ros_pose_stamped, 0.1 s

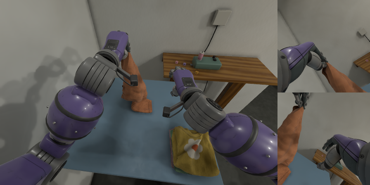R 527 -76 197, 59 10 -80, 79 11 60, 55, tips 15 12 125, 21 82 125, 4 82 125, -12 82 122. L 559 114 311, 74 -1 -67, -67 2 -74, 0, tips 14 -40 124, 22 -49 125, 3 -48 126, -13 -47 122. Base. Head 8 48. Camera 152 11 544, 66 9 -74, 14 -99 0
right_pose: {position: {x: 0.5268, y: -0.0756, z: 0.1973}, orientation: {x: 0.622, y: 0.716, z: 0.244, w: 0.202}}
right_gripper: {position: 0.0554}
right_thumb: {thumb_x: 0.0149, thumb_y: 0.0117, thumb_z: 0.1246}
right_index: {index_x: 0.0210, index_y: 0.0820, index_z: 0.1253}
right_middle: {middle_x: 0.0041, middle_y: 0.0822, middle_z: 0.1250}
right_ring: {ring_x: -0.0122, ring_y: 0.0821, ring_z: 0.1218}
left_pose: {position: {x: 0.5590, y: 0.1140, z: 0.3113}, orientation: {x: -0.636, y: 0.655, z: -0.289, w: 0.287}}
left_gripper: {position: 0.0000}
left_thumb: {thumb_x: 0.0136, thumb_y: -0.0403, thumb_z: 0.1238}
left_index: {index_x: 0.0218, index_y: -0.0488, index_z: 0.1252}
left_middle: {middle_x: 0.0032, middle_y: -0.0479, middle_z: 0.1258}
left_ring: {ring_x: -0.0126, ring_y: -0.0471, ring_z: 0.1218}
base: {forward: 0.0000, left: 0.0000, turn_left: 0.000}
head: {pan: 0.139, tilt: 0.836}

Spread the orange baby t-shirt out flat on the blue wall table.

right_pose: {position: {x: 0.5225, y: -0.0707, z: 0.2026}, orientation: {x: 0.610, y: 0.722, z: 0.257, w: 0.201}}
right_gripper: {position: 0.0558}
right_thumb: {thumb_x: 0.0150, thumb_y: 0.0110, thumb_z: 0.1242}
right_index: {index_x: 0.0212, index_y: 0.0827, index_z: 0.1256}
right_middle: {middle_x: 0.0042, middle_y: 0.0821, middle_z: 0.1247}
right_ring: {ring_x: -0.0122, ring_y: 0.0822, ring_z: 0.1218}
left_pose: {position: {x: 0.5580, y: 0.1179, z: 0.3314}, orientation: {x: -0.658, y: 0.623, z: -0.288, w: 0.310}}
left_thumb: {thumb_x: 0.0216, thumb_y: -0.0814, thumb_z: 0.0982}
left_index: {index_x: 0.0173, index_y: -0.0218, index_z: 0.1105}
left_middle: {middle_x: 0.0057, middle_y: -0.0339, middle_z: 0.1174}
left_ring: {ring_x: -0.0126, ring_y: -0.0470, ring_z: 0.1218}
base: {forward: -0.0001, left: 0.0000, turn_left: 0.000}
